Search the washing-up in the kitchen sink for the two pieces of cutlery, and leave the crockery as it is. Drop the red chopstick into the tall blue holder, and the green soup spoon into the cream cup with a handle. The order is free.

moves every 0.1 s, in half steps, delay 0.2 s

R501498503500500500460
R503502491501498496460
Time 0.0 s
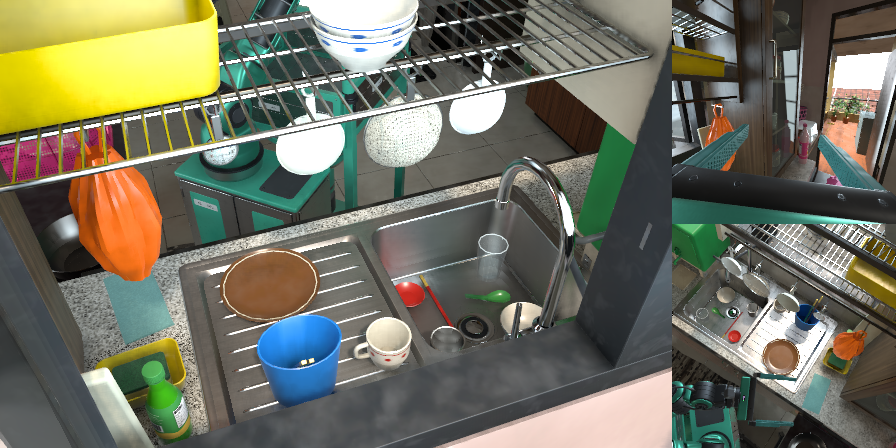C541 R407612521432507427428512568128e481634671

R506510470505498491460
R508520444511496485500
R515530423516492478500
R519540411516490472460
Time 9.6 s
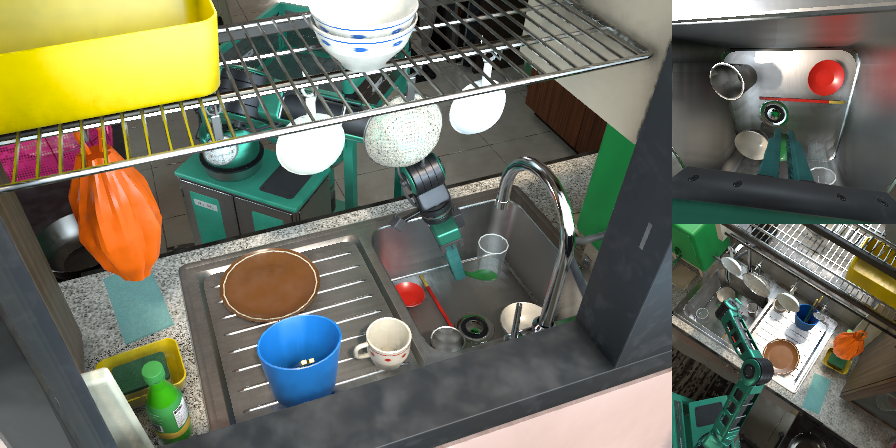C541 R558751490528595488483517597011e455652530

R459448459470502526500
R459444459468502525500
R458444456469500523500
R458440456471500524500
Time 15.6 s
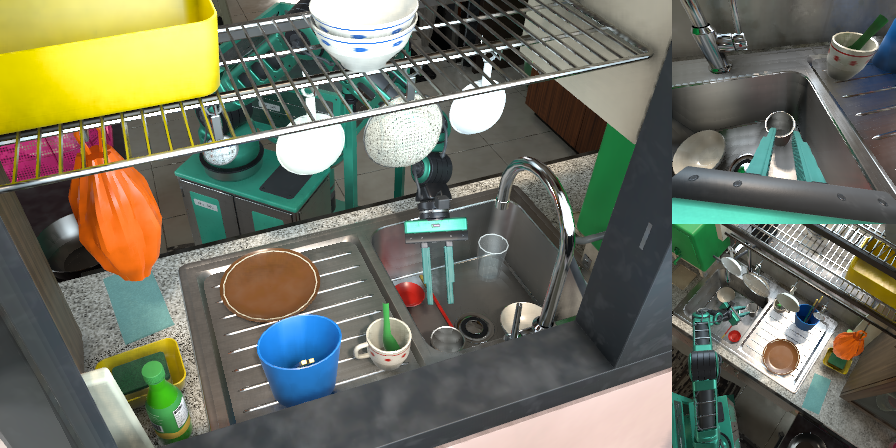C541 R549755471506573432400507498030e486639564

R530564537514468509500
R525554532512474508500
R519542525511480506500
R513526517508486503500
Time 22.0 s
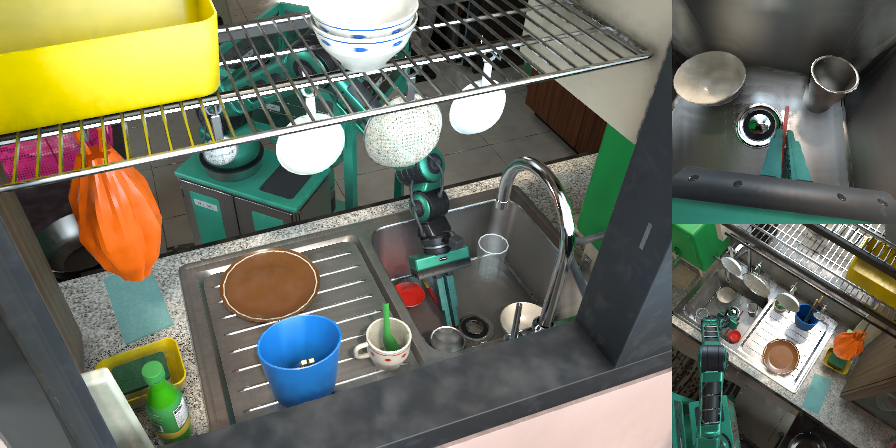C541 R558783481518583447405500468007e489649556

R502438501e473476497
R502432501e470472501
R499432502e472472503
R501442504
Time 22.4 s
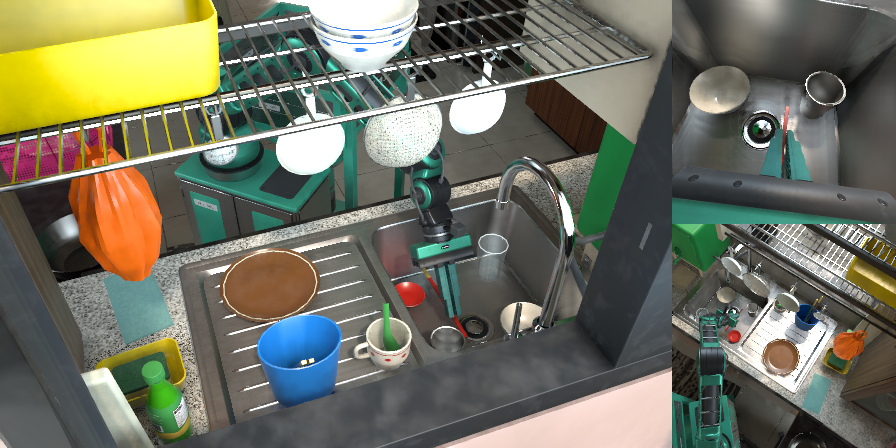C541 R558771481518583447405500469007e485643559

R501456503
R502474501
R502490501
hold
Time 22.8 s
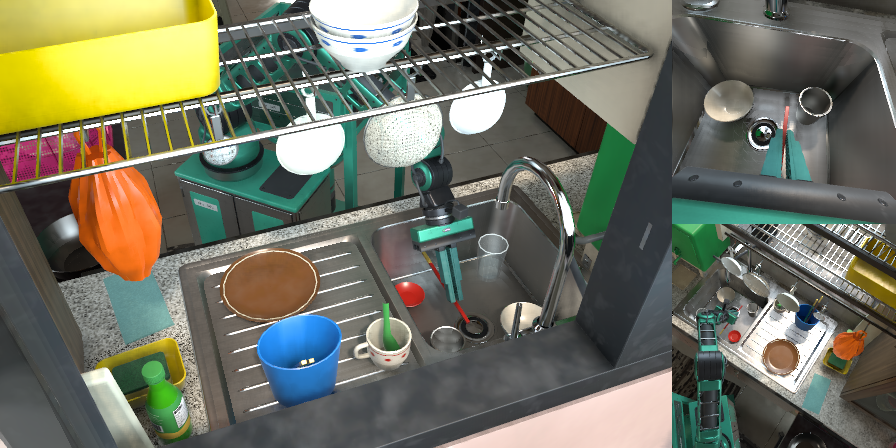C541 R558762482518583448405500468007e482638562

R501498503
hold
R497490497497500501500
R490474486492500499500
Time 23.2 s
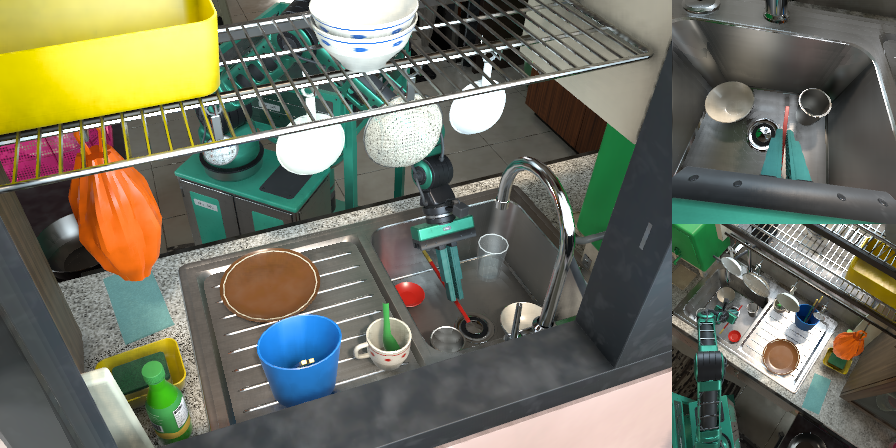C541 R558761482518583447405500468007e482638562

R481456475486502497500
R472438465482502496500
R464424456479502495500
R459418453477502494500
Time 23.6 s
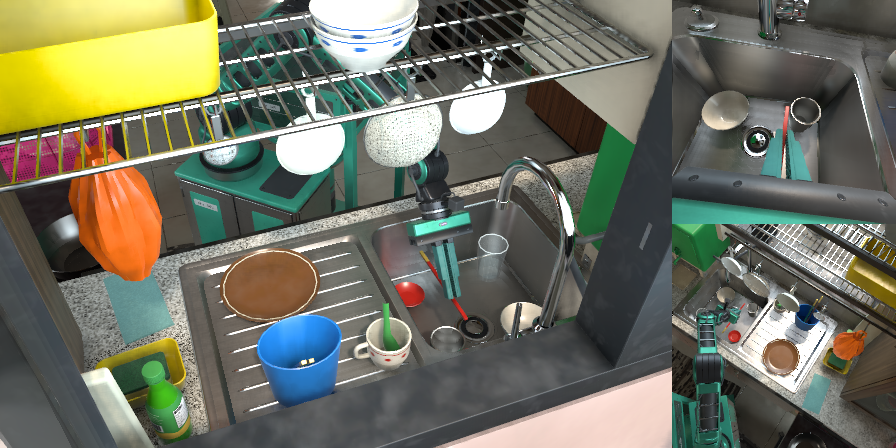C541 R554752476519578440405499469007e479633565

R458414450474502496500
R456412449474504496500
R456414449475504494500
R454414449472502495500
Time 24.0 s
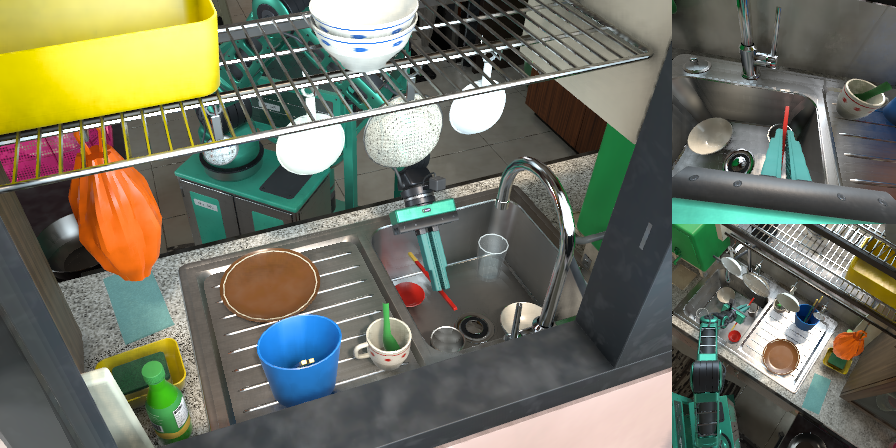C541 R544734465520565426404497471007e471626570

R454416449472502495500
R453418451472502495500
R448416449472502495500
R445418450472502495500
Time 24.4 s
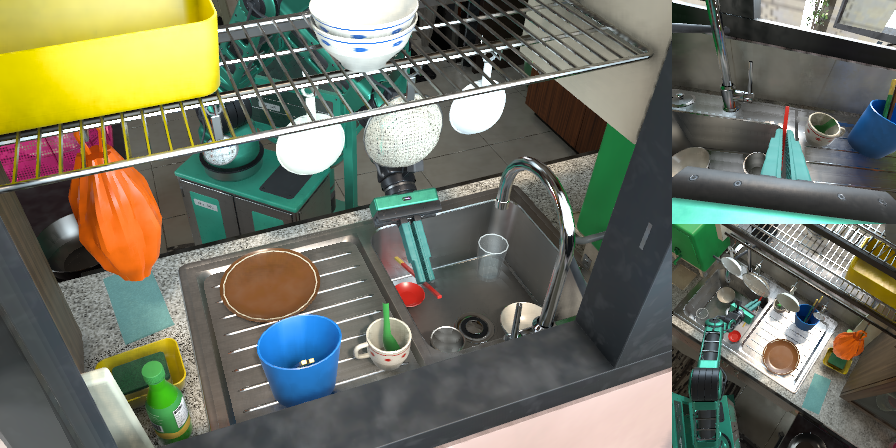C541 R534716454521548415404495473007e465621573

R446422453470504494500
R442420451468504496500
R442422451470502496500
R441422451470502494500
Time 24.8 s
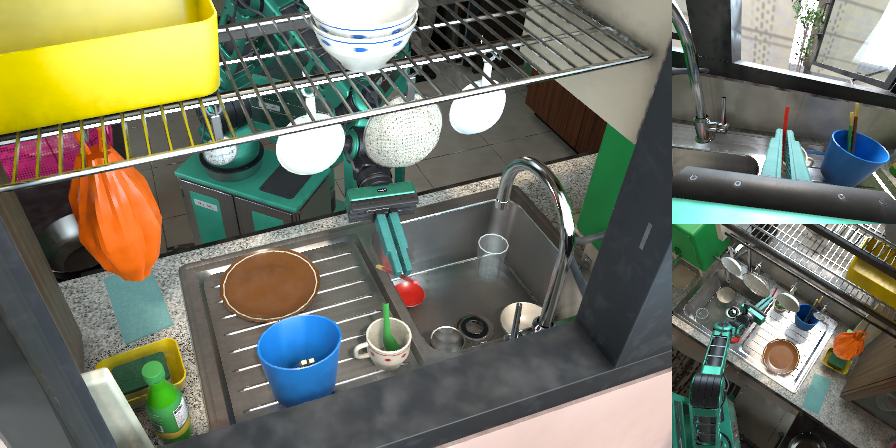C541 R521698442521527406403493477007e459618574

R442424451470502494500
R441422449468502496500
R441422449468502496500e480514458
R441424451468502496500
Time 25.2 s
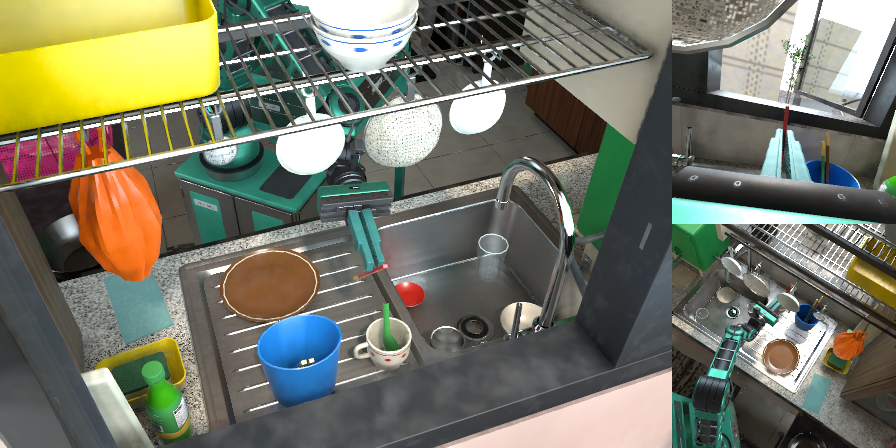C541 R507681431520505402402491480007e455617572

R442432451470502494500
R449446451472502495500
R455466458475502498500
R470484469482500498500
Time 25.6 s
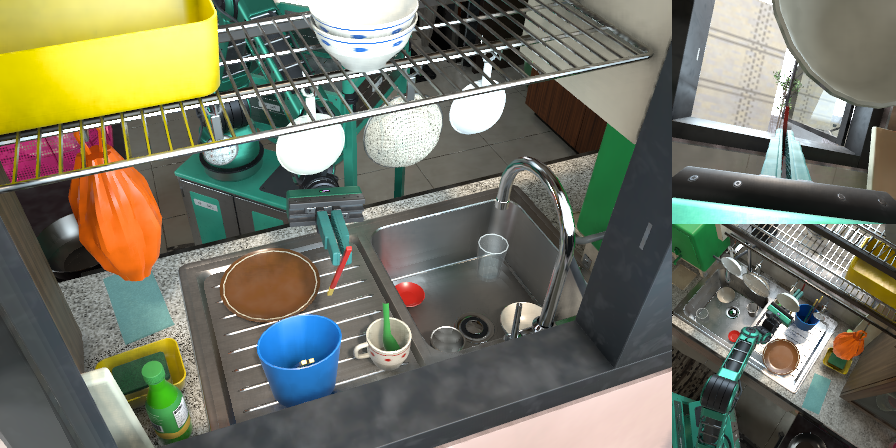C541 R494667419518483403402491484007e452619566

R483496482490500499500e511528460
R494498494
hold
hold
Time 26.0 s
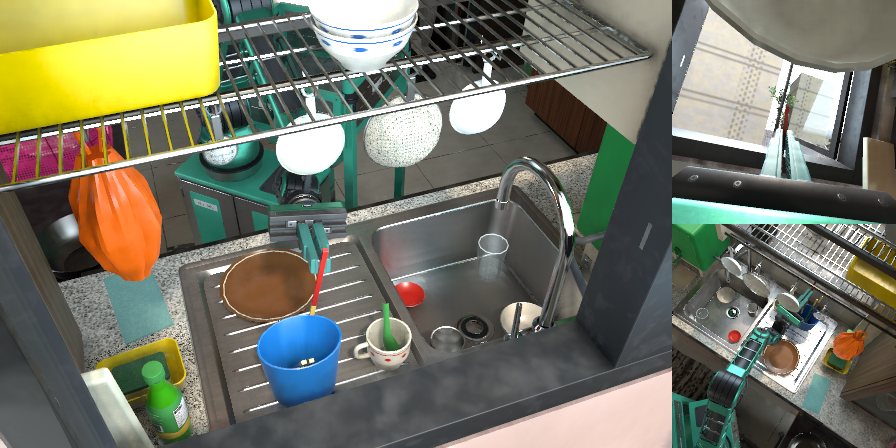C541 R490665415518474405402490484007e453622561

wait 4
R503500503
hold
hold
hold
